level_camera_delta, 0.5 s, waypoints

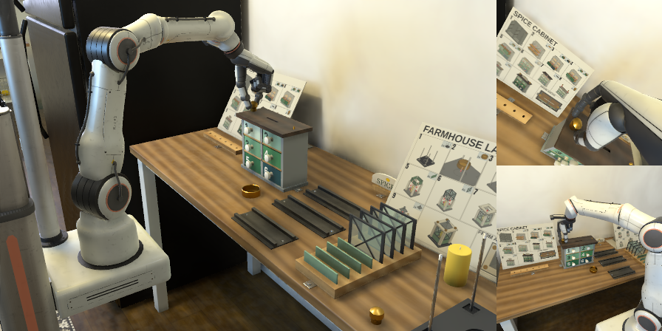R 6 459 1640, 0 100 1, 84 0 54, 13, tips 8 42 176, 34 90 178, 9 63 99, -14 58 88, -31 57 79. Base. Camera 694, -1 39 92, 100 2 0

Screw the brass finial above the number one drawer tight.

R500500500500500500487t508518499i500481496m500500499r500500500l501500499 B500500500
